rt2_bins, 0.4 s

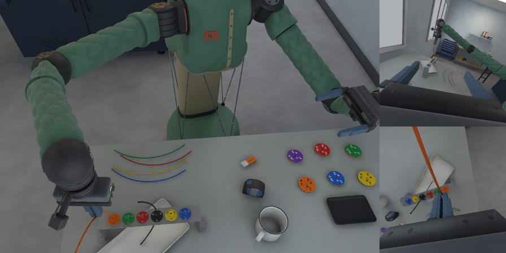R 888 -578 278, 5 -1 -100, -28 -96 0, 3. L 821 65 355, -3 -100 -7, -100 3 8, 110. Camera 1207 -436 942, -60 17 -78, 27 96 0

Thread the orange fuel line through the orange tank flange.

0 117 132 109 123 110 149 241 128 128 128 128 128 128 0
